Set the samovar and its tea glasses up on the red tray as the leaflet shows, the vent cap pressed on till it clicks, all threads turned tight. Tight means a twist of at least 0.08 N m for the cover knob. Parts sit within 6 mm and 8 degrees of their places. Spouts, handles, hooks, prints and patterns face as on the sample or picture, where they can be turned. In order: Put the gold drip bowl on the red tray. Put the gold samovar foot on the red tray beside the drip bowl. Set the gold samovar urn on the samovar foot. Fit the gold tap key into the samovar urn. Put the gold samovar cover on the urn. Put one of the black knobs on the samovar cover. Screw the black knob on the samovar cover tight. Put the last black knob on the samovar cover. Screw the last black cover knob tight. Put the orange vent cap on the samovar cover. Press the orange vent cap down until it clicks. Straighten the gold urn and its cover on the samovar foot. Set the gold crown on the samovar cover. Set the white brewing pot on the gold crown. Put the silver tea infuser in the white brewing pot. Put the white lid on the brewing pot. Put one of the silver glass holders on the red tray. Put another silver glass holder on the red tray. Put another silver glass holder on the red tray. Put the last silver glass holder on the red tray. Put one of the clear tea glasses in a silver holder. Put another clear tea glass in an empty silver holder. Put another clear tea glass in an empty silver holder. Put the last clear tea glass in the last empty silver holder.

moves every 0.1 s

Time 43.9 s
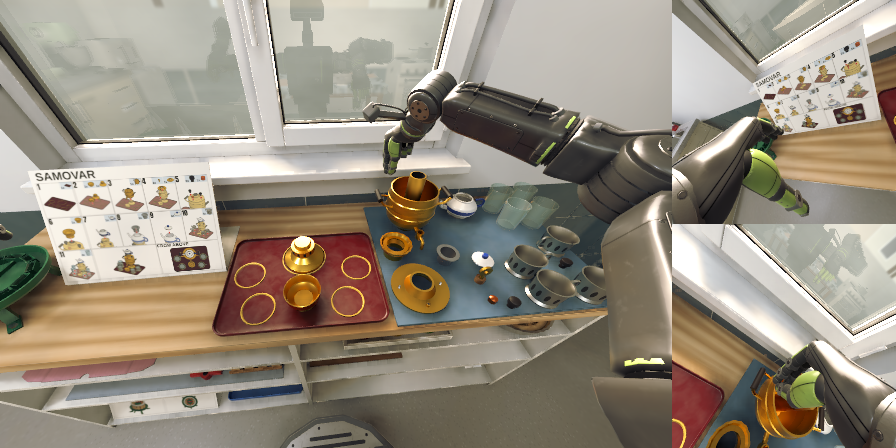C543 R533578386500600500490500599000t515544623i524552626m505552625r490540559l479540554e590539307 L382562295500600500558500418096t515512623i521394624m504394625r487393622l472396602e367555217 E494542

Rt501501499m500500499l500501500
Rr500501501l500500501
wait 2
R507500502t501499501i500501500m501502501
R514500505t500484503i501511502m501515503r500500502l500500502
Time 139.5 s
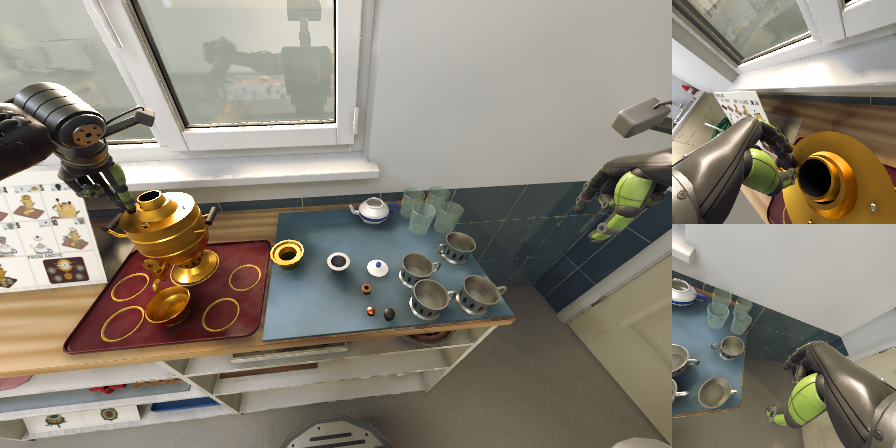C543 R600563320500600500538500593038t515510624i515584625m506543574r490540566l478539560e633556249 L384577348500600500585500447021t515472624i524436625m506435626r490460566l479461559e377540264 E494542

L500499499500517500500t500497499i499503499m500503499r500500499
L499500499500530499500t501489497i499506498m500507497r500500497l500499498
L499500498500542499500i499506498m500508497l501500497e485509472
L499499498500550499500t500489497r500500497l501500497
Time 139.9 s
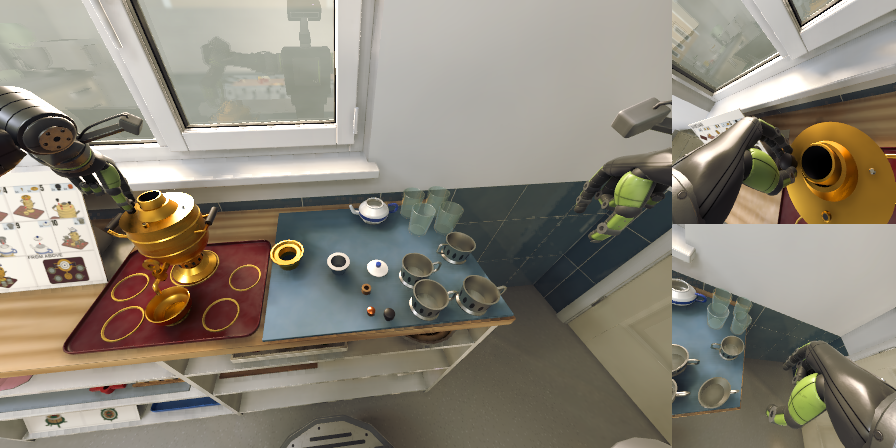C543 R600563320500600500538500593038t515510624i515584625m506543574r490540566l478539560e633556249 L384577348500600499557499418018t516470624i524438625m506437625r490460564l479461558e373542256 E494542

L499499498500551500500t500488496i499506498r500500497l501500498
L499499499501549500500t500487496m500507497r500500497l500500498
L499499500501545499500r500500497l500500498
L499499500500539499500r500500497l500500498
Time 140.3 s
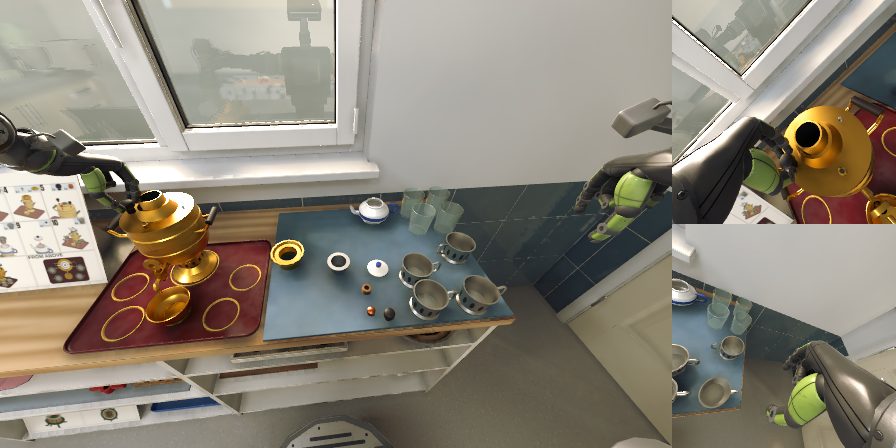C543 R600563320500600500538500593038t515510624i515584625m506543574r490540566l478539560e633556249 L384577348499600499488499401018t516470624i524438625m507437625r491460561l479461555e371547252 E494542

L499499500500528500500
L500499499501513500500m499507498r500499498l500499498e501498502
Lt499490497i499504499m499505498
Lt499492498m500504499r499499498l500499498
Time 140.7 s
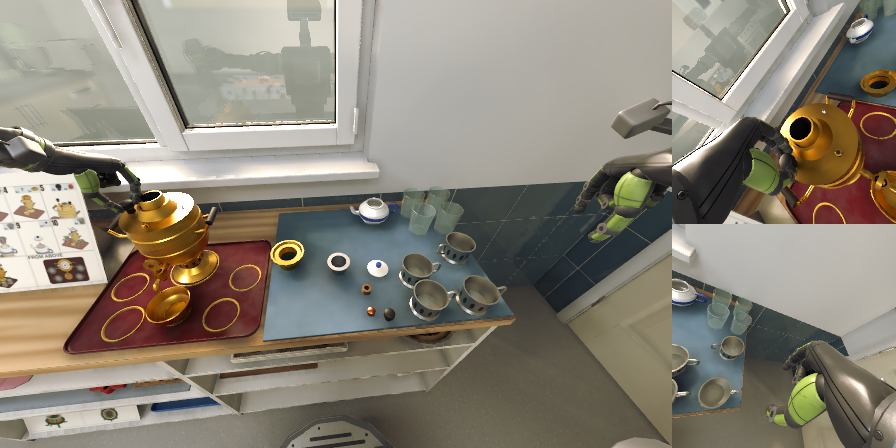C543 R600563320500600500538500593038t515510624i515584625m506543574r490540566l478539560e633556249 L384577348500600500464500407018t516470624i523438625m506437625r491460558l479460552e371547253 E494542

L500499499500500500500i500504499
Li500504499r499499499l500499499
Lm500505498r500498499
Lt499496499i499502500m500503499r500499500
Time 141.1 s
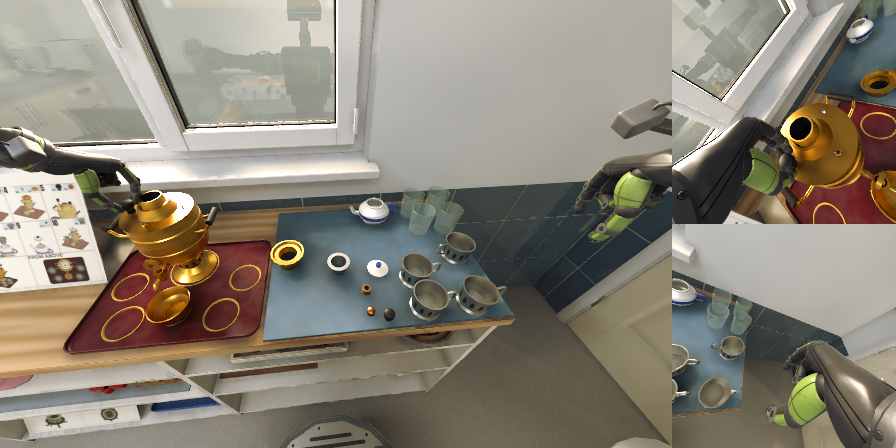C543 R600563320500600500538500593038t515510624i515584625m506543574r490540566l478539560e633556249 L384577348500600500464500407019t516470624i524438625m506436625r490458556l478459551e371547253 E494542

L500498500499499500500t500499500i499500500m499500500r500501500l500501500
L500498500499496500500t500502500i500498500m500498500
L500499500500491500500t500503500i500497500m500497500r500501500
L500499499500480500500i500497500
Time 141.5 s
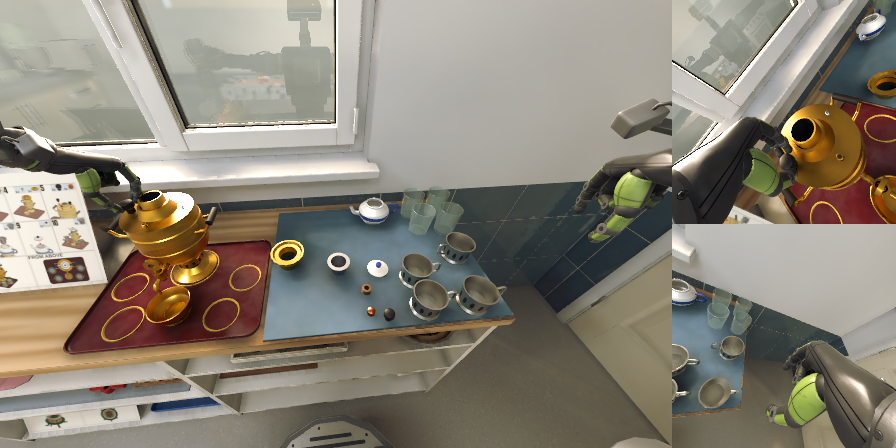C543 R600563320500600500538500593038t515510624i515584625m506543574r490540566l478539560e633556249 L384577348500600499470499405023t515473624i524436625m506434625r490459557l478460551e371546253 E494542

L500499499500465500500m500498500
L501499499500455500500i500498500m500498500r500500502l501501502
L501498499501452500500m500499500r500499505l501501505
L501498500501450500500t500501500r500500505l501501504e508487514
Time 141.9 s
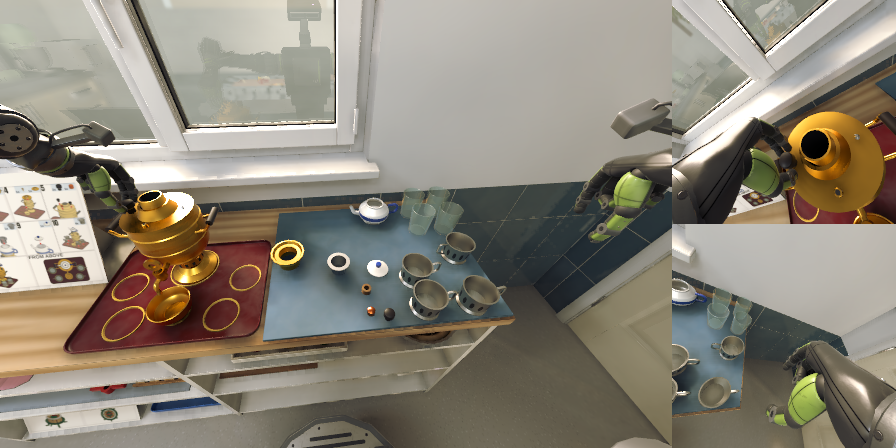C543 R600563320500600500538500593038t515510624i515584625m506543574r490540566l478539560e633556249 L384577348501600500538499407027t515474624i524433625m506432625r490459560l479461555e371545252 E494542

L501499501500447500500i500499500
L501499501500445500500r500500502l500500502
L501499500500461501500r500500502
L500500500499483501500r500500502l500500502
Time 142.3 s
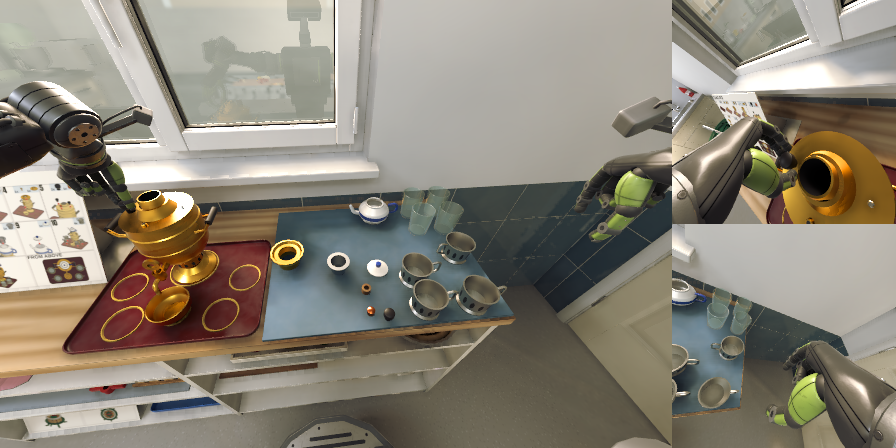C543 R600563320500600500538500593038t515510624i515584625m506543574r490540566l478539560e632556249 L384577348500600500585500448028t515474624i524432625m506432625r490460563l478461557e377539263 E494542

L499500499r500500502
Lr500500502l500500502
Lr500500502
hold
Lt500496500i500505500m500505500
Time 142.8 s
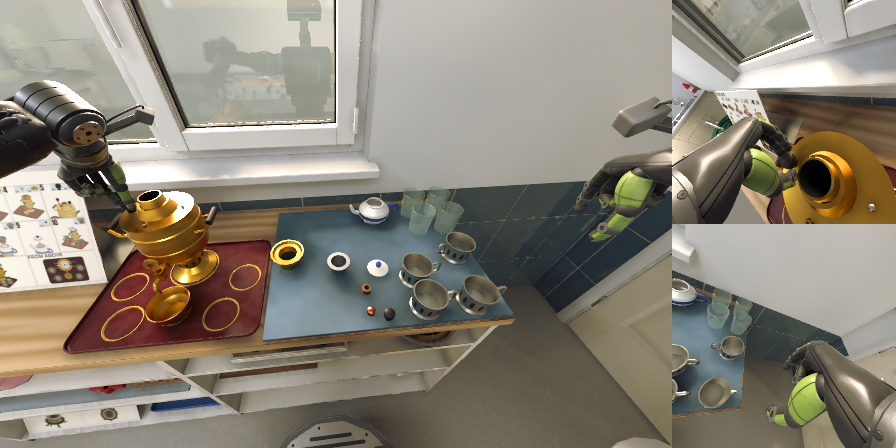C543 R600563320500600500538500593038t515510624i515584625m506543574r490540566l478539560e633556249 L384577348500600500586500449028t515474624i524432625m506432625r490460566l478461559e378539264 E494542

L500500499501501500500
L500500499501503500500i500505500m500505500l501500500
L500500499500504500500i500501500m500501500
L500500499500509500500t500494499i500503499m500504498r500500499
